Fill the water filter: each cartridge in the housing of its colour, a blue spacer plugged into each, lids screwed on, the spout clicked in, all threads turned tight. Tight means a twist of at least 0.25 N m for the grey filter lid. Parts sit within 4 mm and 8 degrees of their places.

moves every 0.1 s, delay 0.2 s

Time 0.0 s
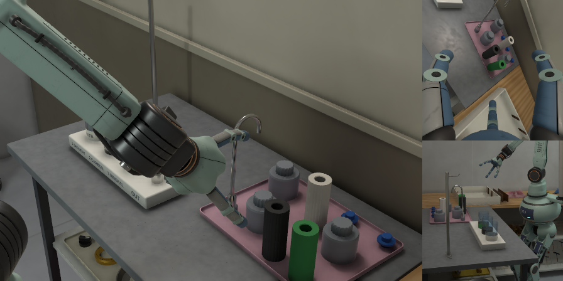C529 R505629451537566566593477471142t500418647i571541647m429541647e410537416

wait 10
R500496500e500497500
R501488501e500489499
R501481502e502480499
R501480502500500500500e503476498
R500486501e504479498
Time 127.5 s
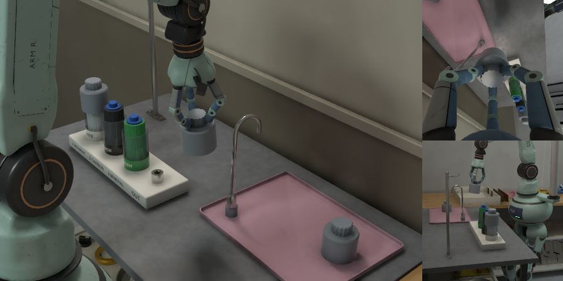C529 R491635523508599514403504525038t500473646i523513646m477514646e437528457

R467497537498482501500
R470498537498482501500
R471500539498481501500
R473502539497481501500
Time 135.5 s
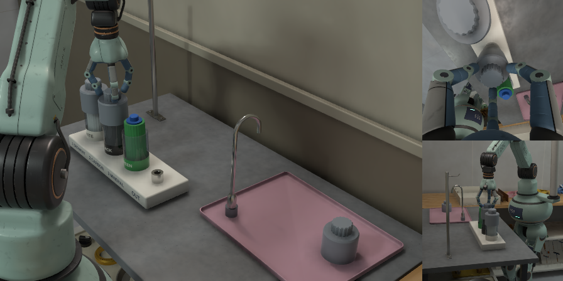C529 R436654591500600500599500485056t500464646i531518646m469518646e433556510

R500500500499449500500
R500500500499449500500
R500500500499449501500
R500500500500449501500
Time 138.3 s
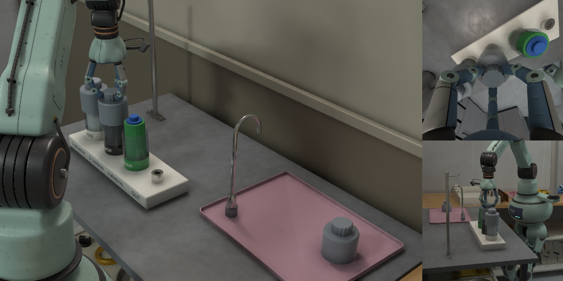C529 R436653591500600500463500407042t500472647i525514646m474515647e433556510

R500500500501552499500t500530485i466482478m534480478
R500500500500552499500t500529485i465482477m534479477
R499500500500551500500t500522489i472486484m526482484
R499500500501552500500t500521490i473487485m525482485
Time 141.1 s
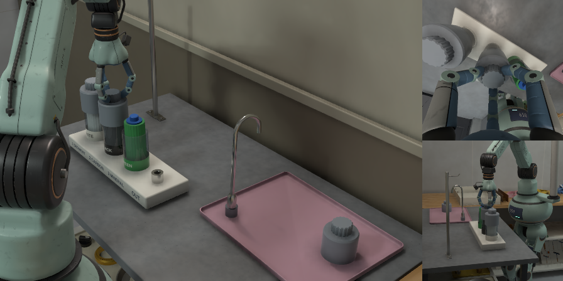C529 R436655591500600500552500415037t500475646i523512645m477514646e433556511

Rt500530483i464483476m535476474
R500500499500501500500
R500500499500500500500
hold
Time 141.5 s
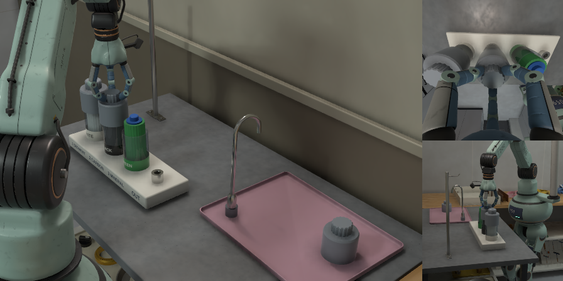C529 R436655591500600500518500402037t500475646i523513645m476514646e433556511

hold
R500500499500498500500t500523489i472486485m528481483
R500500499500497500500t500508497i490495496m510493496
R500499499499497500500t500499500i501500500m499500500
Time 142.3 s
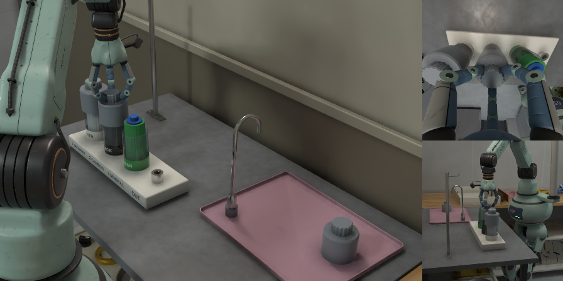C529 R436655590500600500522500402042t500472646i525514646m473515646e433556511

R500499501500459501500t500495500
R500500501500450500500m499500500
R500501500499449500500
R500500500499449500500
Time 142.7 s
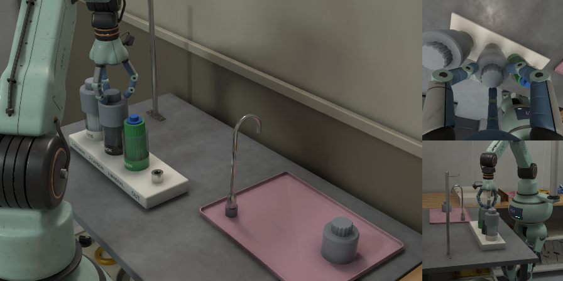C529 R436654590500600500560500420056t500463646i531517646m469518646e433556510

R500500500500448500500
R500500500500448501500
R500500500499449501500
R500500500499449500500
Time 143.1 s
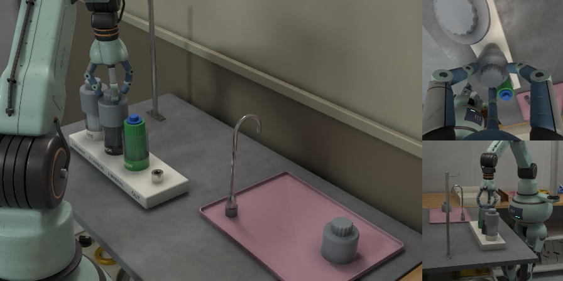C529 R436655590500600500599500484056t500463646i531518646m469518646e433556511

R500500500500448500500
R500500500500449501500
R500500500499448501500
R500500500499449500500
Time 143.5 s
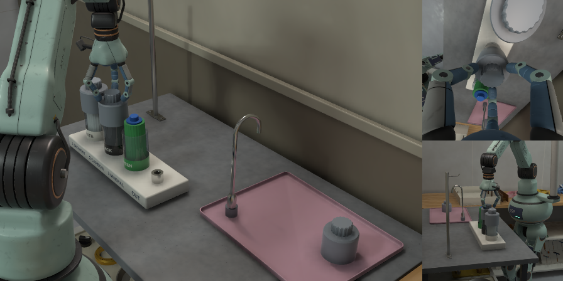C529 R436655590500600500587500548056t500463646i531518646m469518646e433556510

R500500500499449500500
R500500500500449500500
R500500500500449501500
R500500500499449500500
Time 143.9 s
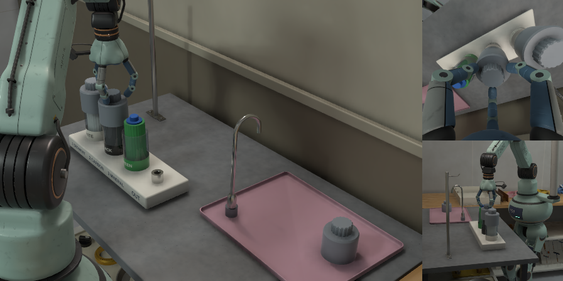C529 R436655590500600500520500598056t500463646i531518646m469518646e433556511

R500500500499448500500t500504500i497498500m504498500
R500500500499449500500
R500500500500452501500t500504500i497498500
R500500500500472501500t500504500i497499500m504498500
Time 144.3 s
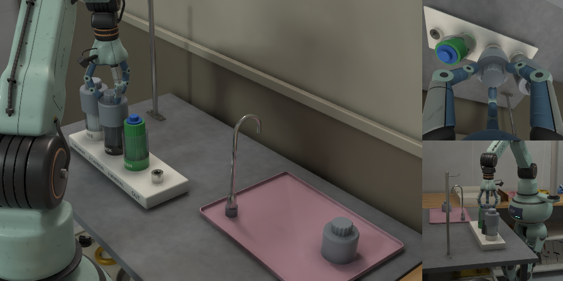C529 R436655590500600500446500584053t500466646i530517646m470517646e433556511

Rt500504501i497499501
R500500500500501499500t500504501i497499501m503498501
R500500500500506499500t500505500i496498500m503498500
R500500500500522500500t500506500i495497500m504498500
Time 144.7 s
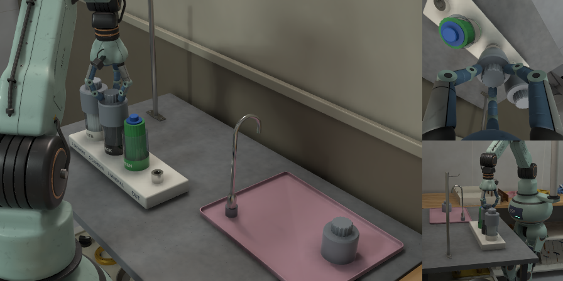C529 R436655590499600500421500561045t500470646i527516646m474515646e433556511

R500500500500539500500t500502499i499499499m501499499
R500500500501546500500t500513495i483492493m515490493
R499501501501549500500t500524488i469485483m529482483
R500500501500549500500t500532482i461480473m537478473
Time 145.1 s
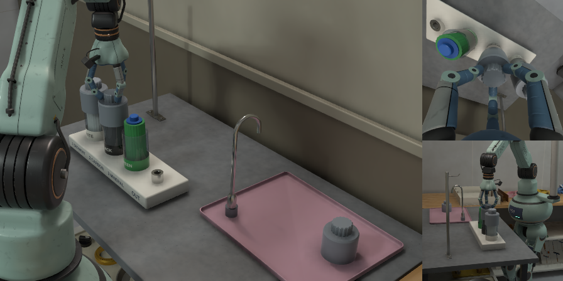C529 R436654590500600500443500582041t500473647i526514647m476515647e433556511

R500500501500549499500i462481474m536479474
R500500501501548499500
R500499501501548500500
R500499501501548500500t500530483
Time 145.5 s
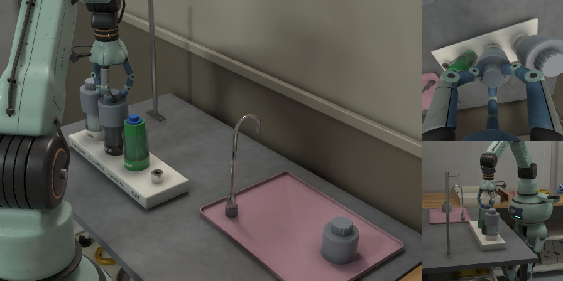C529 R436655590500600499521500598036t500475646i525512646m478513646e433556511

R500499502501549499500
R500499502501548499500i460485474m533477475
R500499502501549500500i458487474m531475475
R500499504501550500500i455490474m527472476
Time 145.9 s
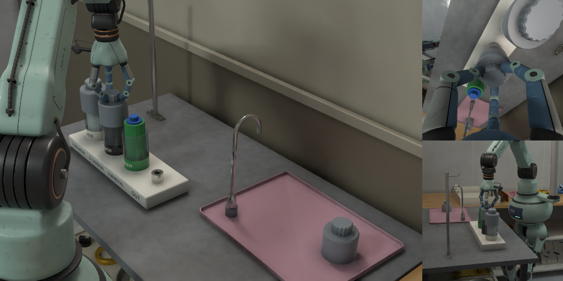C529 R436655590500600500580500560037t500475646i528509646m481516645e433556511

R500499504501547499500i453495474m524467477
R501499503501530499500i454500476m521462476
Rt501529484i456505477m519457475
Rt501529484i457509478m517453474
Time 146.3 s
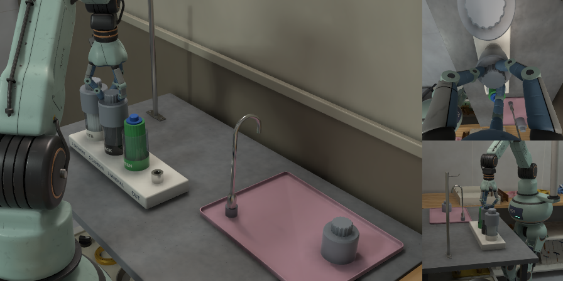C529 R435655590500600500600500500036t500476645i526498644m489526644e433556511

Rt501529484i456511478m515451474
Rt501522489i462504482m518459477
Rt500508497i486501496m510484494
R503499500500501499500t500499500i501500500m499501500
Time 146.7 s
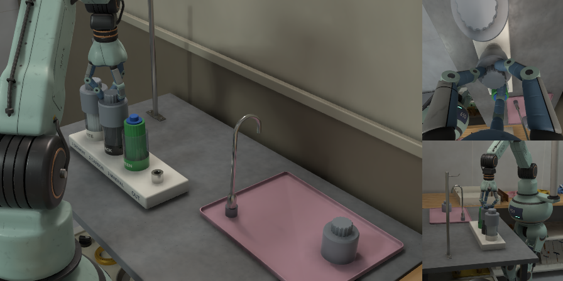C529 R435655590500600500600500496036t500477645i526497644m490527643e433556511

R503499500500499499500t500497500i503502500m497502500
R503500501501498500500t500496499i503504500m495503500
R502500501501498500500t500489500i508515502m483499502
R501501500500498500500t500488500i507516502
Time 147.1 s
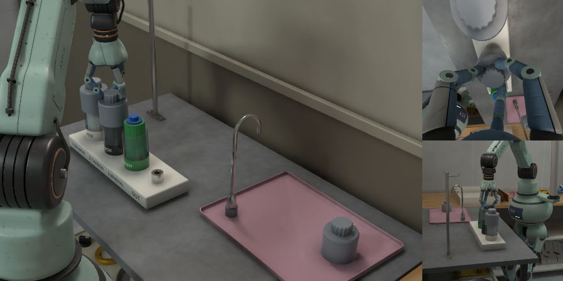C529 R436655590500600500600500498042t500472646i529497644m489528644e433556511

Rt500491501i504513502m486493502
Rt500499501i499509501m492494501
Ri498506501m495494501
hold
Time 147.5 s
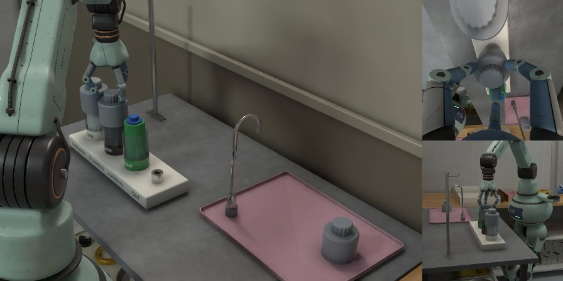C529 R436656590500600500600500500059t500461646i535512646m473525646e433556511

R500498500t500501500i499502500m499498500
R501487498500499500500i499501500
R503476495500497500500m500499500
R510473483500493500500
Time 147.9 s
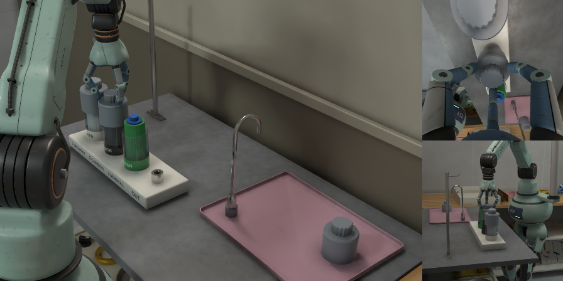C529 R436655590500600500600500500059t500463646i533518646m468519647e433556511

R518478469500488500500
R525489459500486500500
R527500454499485500500
R527506454499486500500
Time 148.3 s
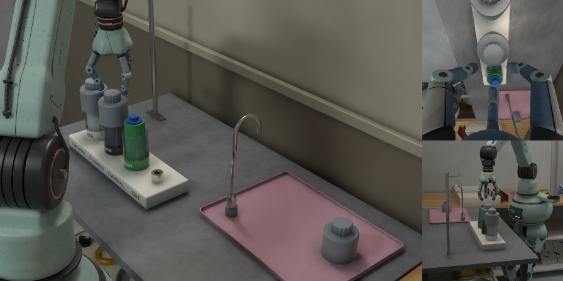C529 R442645581500600501599500513058t500463646i532518646m468519647e435549503

R527506455499486500500
R527506454499486500500
R528506453499486500500
R527506454499486500500
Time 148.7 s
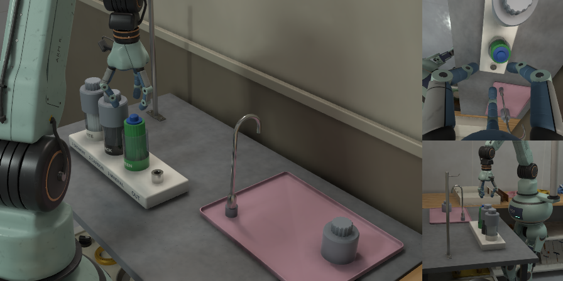C529 R454647561500600501594500534058t500463646i532518646m468519647e439540489

R527506456499486500500
R529507457499486500500
R531507457499486500500
R533508460499485500500
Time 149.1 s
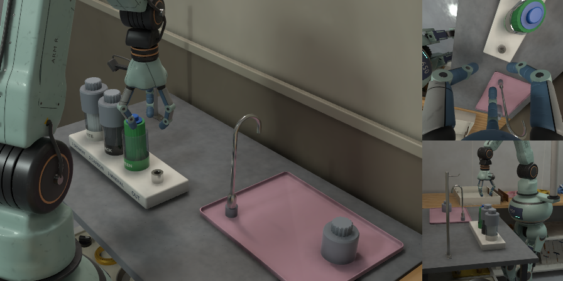C529 R465649544500600501586500550058t500463646i532518646m468519647e441534477

R536508462499485500500
R539509465499485500500
R541510468499485500500
R543510472500485499500
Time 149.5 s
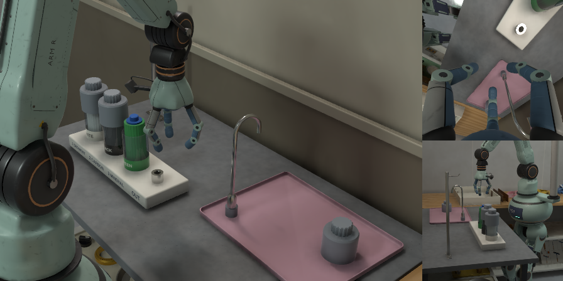C529 R480653526499600500573500568058t500463646i532518646m468519647e444533470

R546510475500485499500
R548511478499485500500
R549511482499485500500
R551511485500485499500
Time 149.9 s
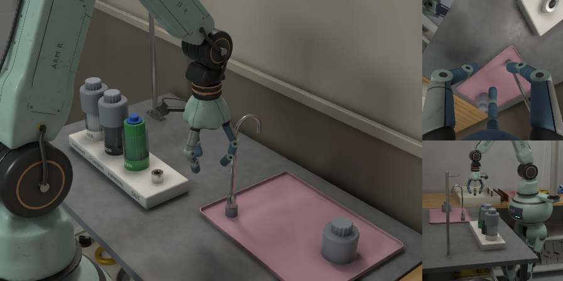C529 R501657512499600501554500584058t500463646i532518646m468519647e452534470

R551512487500485499500
R551512489499486499500
R552512490499486499500
R552512490500486499500
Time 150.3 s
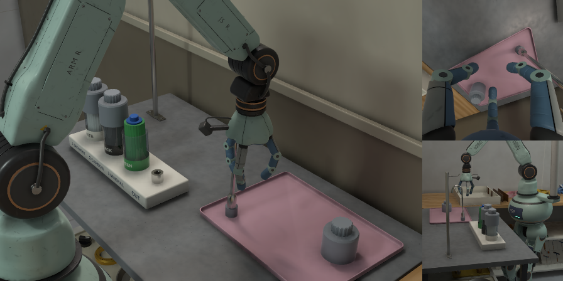C529 R523662505499600500534500594058t500463646i532518646m468519647e465540472

R552512490500486499500
R552512489500486500500
R552512489500486500500
R552513489500486499500
